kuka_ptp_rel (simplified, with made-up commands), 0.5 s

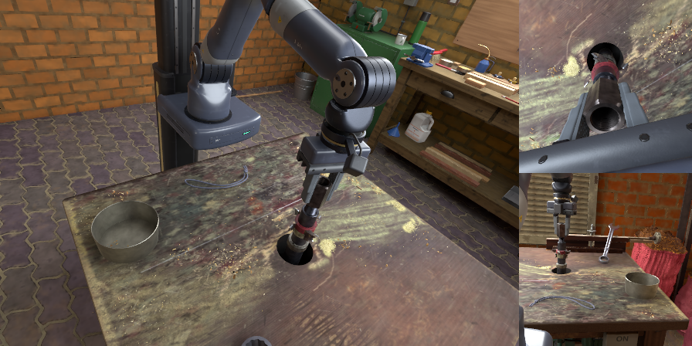R joints 11 47 53 0 80 -169, 623 -105 176, 0 0 -100, -37 -93 0, 35. Torso joints 514. Camera 822 -488 529, -54 57 -62, 62 77 16

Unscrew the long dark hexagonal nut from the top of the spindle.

PTP_REL {A1 -0.07, A2 -0.04, A3 0.03, A4 -0.03, A5 0.03, A6 1.69}
GRIP(50.4)
